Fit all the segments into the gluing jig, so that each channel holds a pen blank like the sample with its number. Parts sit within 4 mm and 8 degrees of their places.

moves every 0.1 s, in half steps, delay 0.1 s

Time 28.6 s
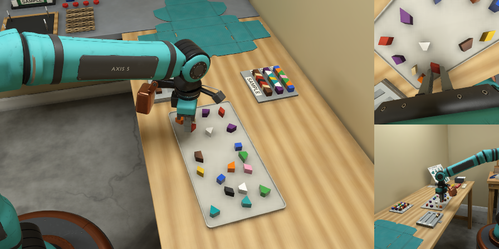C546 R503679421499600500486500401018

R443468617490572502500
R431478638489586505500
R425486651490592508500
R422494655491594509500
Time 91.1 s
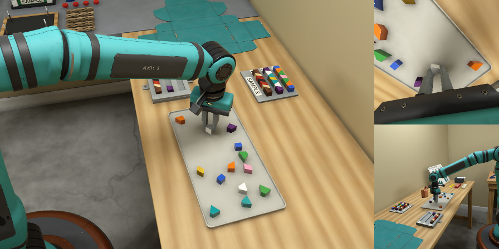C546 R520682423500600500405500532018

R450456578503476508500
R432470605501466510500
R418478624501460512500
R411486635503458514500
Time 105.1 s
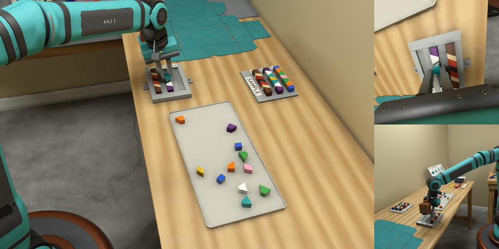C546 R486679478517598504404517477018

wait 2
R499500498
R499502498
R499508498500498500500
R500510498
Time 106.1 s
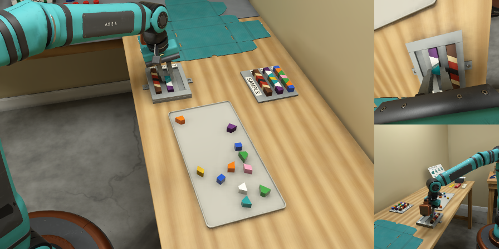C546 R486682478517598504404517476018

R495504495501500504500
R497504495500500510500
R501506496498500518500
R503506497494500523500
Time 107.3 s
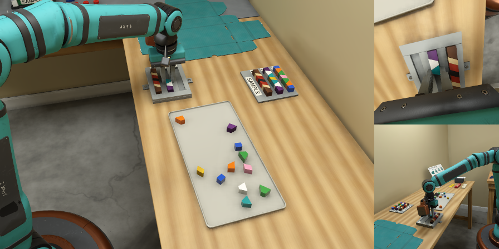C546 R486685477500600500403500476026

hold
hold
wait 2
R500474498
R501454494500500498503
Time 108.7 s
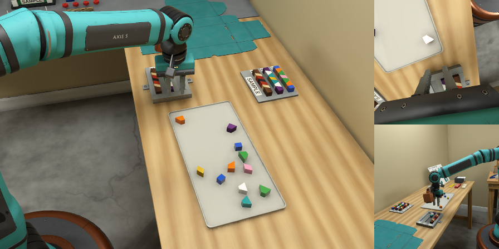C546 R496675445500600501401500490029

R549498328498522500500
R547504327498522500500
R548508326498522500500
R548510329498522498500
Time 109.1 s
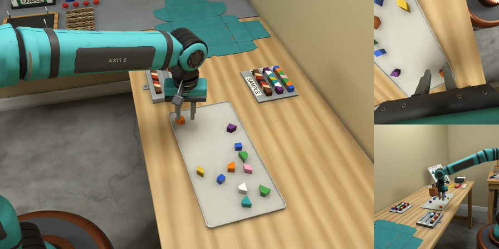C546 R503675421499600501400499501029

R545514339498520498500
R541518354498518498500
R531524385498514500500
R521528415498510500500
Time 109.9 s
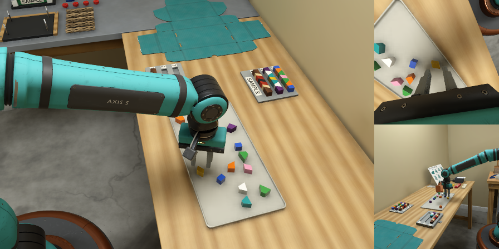C546 R512681387500600500401500515029

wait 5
R498498502
hold
hold
hold
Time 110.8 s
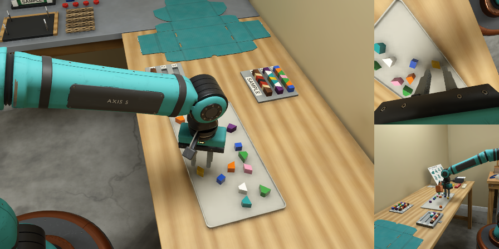C546 R512681387500600500401500515029

hold
R498508500
R498518500
R498528498
R498528498
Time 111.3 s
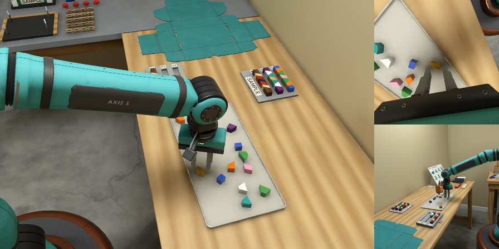C546 R512684387500600500401500515029

R498520498
hold
R498504500
R498500500
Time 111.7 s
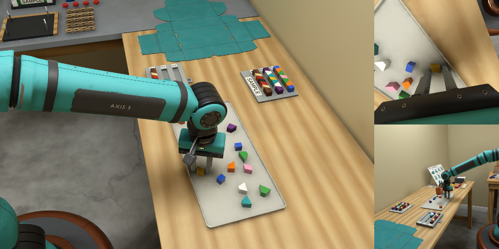C546 R512687387500600500401500515029

R498498500500500500485
hold
hold
hold
R498498500500500500495
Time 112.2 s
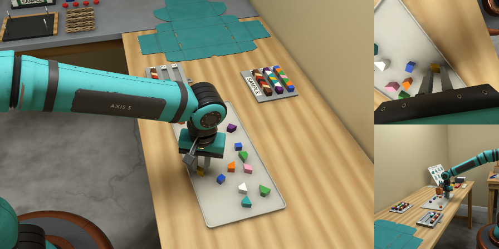C546 R512687387500600500401500515018

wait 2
R498470500
R496444503
R491434522500498500500
R485446547500494502500
R475464587501490504500
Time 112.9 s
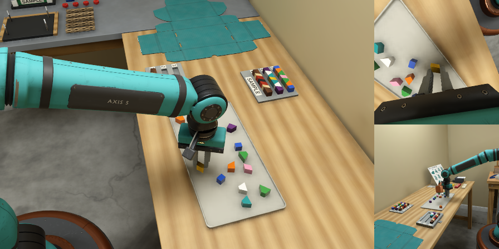C546 R512679389500600500401500515018

R466474618501486506500
R457480640501484508500
R454482652501482508500
R453486654501482510500
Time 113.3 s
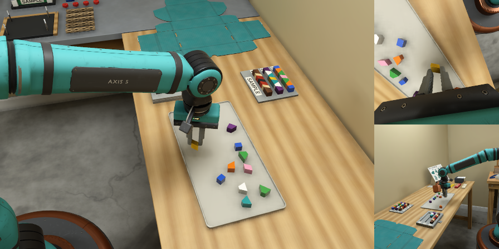C546 R507676404497600500400497508018

R453490657503482510500
R453494656502482510500
R453496656502482508500
R453498657502482508500
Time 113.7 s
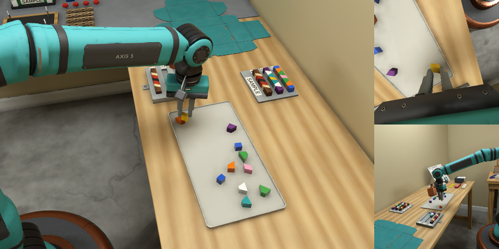C546 R500674430492600499400492498018

R453502656502482508500
R453504655501482508500
R455508654501482510500
R458510646499484508500
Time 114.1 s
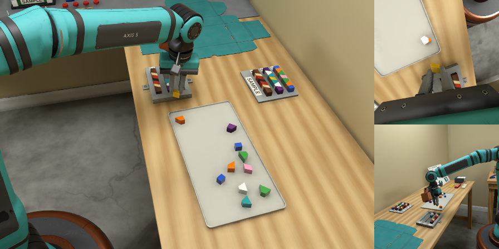C546 R492674458488599498402488487018

R462514632499484508500
R468520604501488506500
R476522573501492504500
R487518540502496502500
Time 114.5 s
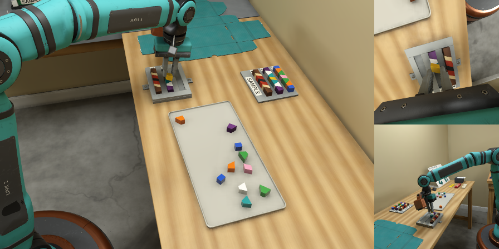C546 R487677478484599496404484479018

hold
hold
hold
hold
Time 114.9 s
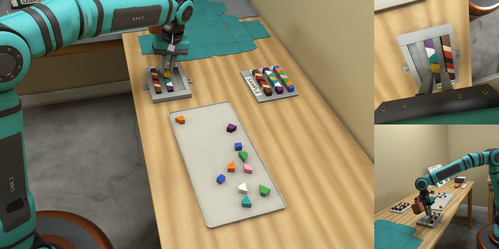C546 R485679483483599496404483477018

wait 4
R501498496
hold
hold
R499500496
R499504498
R499508498
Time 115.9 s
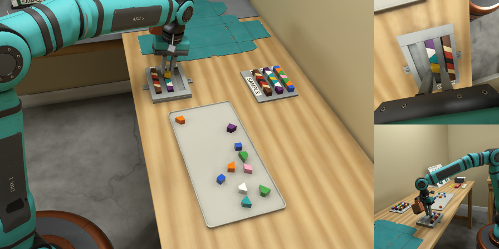C546 R485679483483599496404483477018

R500510498
R500512498
R500512498
R500512498
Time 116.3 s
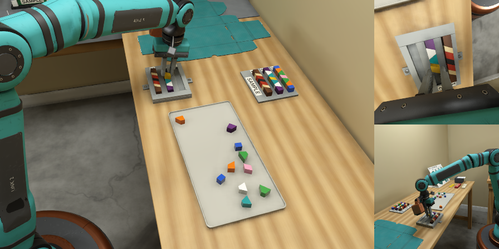C546 R485681483483599496404483477018

R500508498
R502506499500500498500
R501504496502500492500
R501504496504500484500
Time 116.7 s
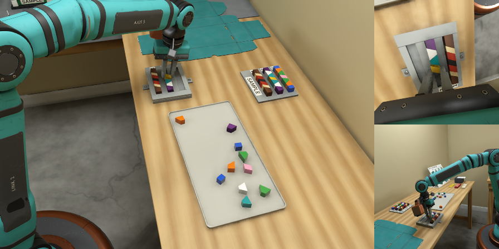C546 R486683483484599496404483477018

R499504494505500479500
R497504495508500475500
R497506495507500479500
R497504497506500485500
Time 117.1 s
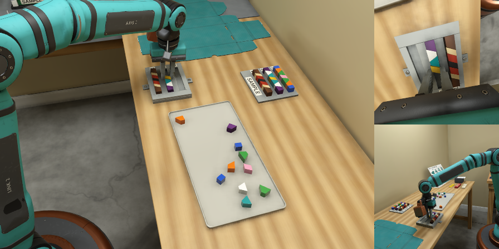C546 R485685482497600499403497477018

hold
hold
hold
R500498498500500500510
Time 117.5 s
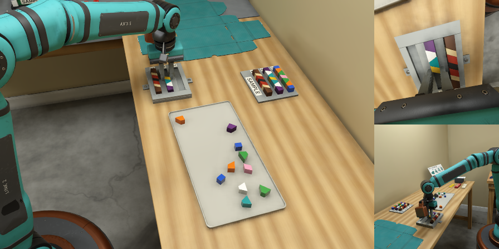C546 R485685482500600500403500477018

R500498498500500500508
hold
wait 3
R499474498
R501454494500500500503
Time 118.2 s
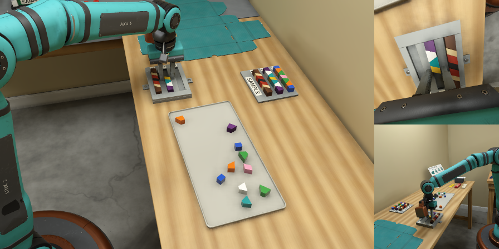C546 R485685482500600500403500477026

R510446476
R520454451500498500500
R537470412500496500500
R551478383
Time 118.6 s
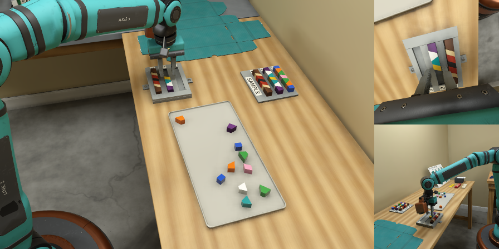C546 R486678479500600500403500477029

R562484359500496500500
R567486350500496500500
R569490344498496499500
R570492345498494499500
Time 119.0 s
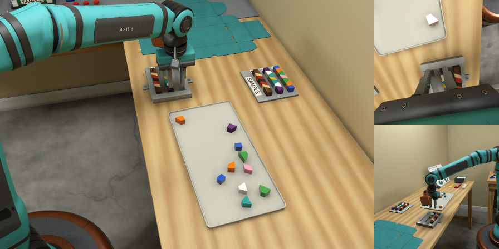C546 R497675456500600501403500474029

R570494345
R569494345500494500500
R569498343
R568500343499496498500
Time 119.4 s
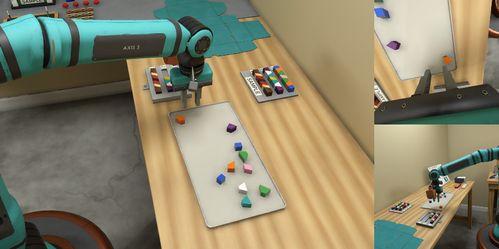C546 R508675431499600501404500471029

R569502343499496497500
R569504346498494499500
R569506344498494499500
R570508344
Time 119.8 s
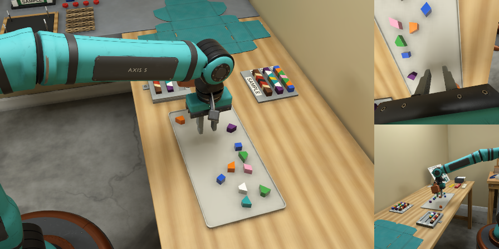C546 R520675406499600501405500469029

R568510344498496499500
R568512346498496499500
R564514355498496499500
R558516368496496499500
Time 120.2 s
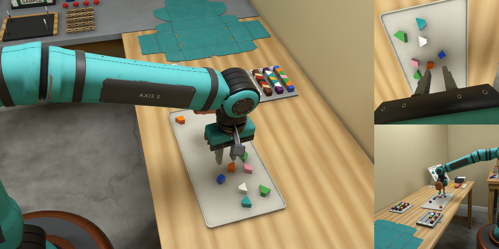C546 R530677384499600501406500467029

R547518396
R532522425
R518516458498498499500
R507508481
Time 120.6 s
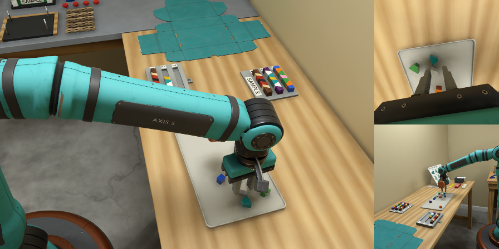C546 R538680365499600500406500465029

hold
hold
hold
hold
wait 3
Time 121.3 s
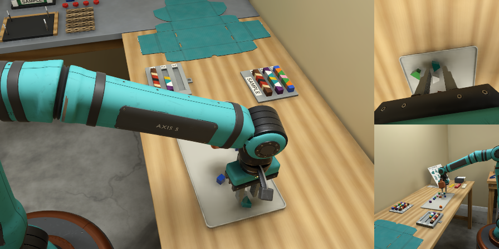C546 R539681363500600500407500464029

R497498503
hold
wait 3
R496508500
R496518500500502500500
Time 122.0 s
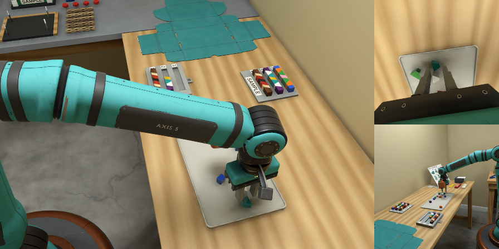C546 R539682363500600500407500464029

R496526500
R497526501
R497520501
hold
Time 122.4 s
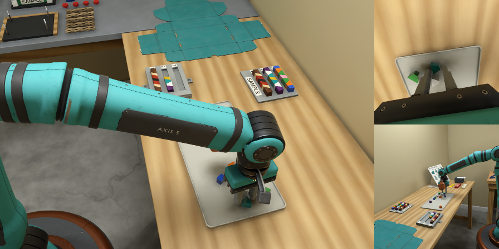C546 R539686363500600500406499465029

hold
hold
R498498499501500498485
hold
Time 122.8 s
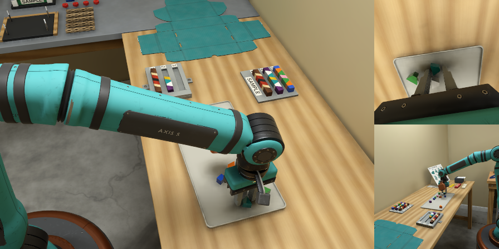C546 R539687363500600500406500465027

hold
R497498501500500500500
R497498501500500500495
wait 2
R497470501
R496444505
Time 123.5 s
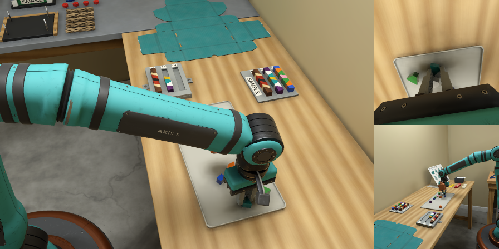C546 R539687363500600500406500465018

R487434523
R475446548499502502500
R459464587499502504500
R445476620498504506500
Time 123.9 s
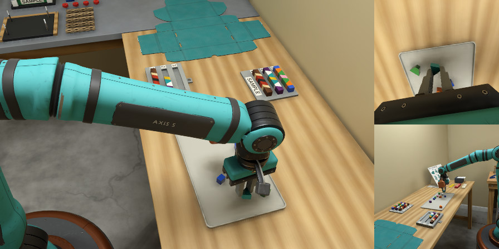C546 R538679366500600500406500465018

R435482642498504506500
R430484653498504506500
R428486657500504506500
R427488659500504506500
